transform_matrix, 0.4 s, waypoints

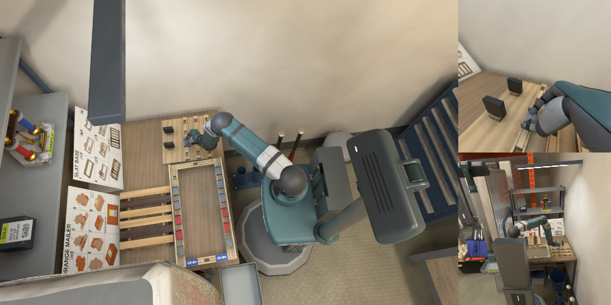R 514 -429 81, 60 7 -80, 6 -100 -4, 6, tips 15 32 125, 15 61 125, 6 43 74. Base. Camera 265 345 1640, 1 -41 -91, -100 5 -3
matrix: 0.801 0.060 0.595 0.514 0.022 -0.997 0.071 -0.429 0.598 -0.044 -0.800 0.081; gripper: 0.006; thumb: 0.015 0.032 0.125; index: 0.015 0.061 0.125; middle: 0.006 0.043 0.074
base: 0.000 0.000 0.000

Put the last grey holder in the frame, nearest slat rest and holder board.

matrix: 0.795 0.061 0.603 0.522 0.022 -0.997 0.073 -0.429 0.606 -0.045 -0.794 0.043; gripper: 0.007; thumb: 0.014 0.032 0.125
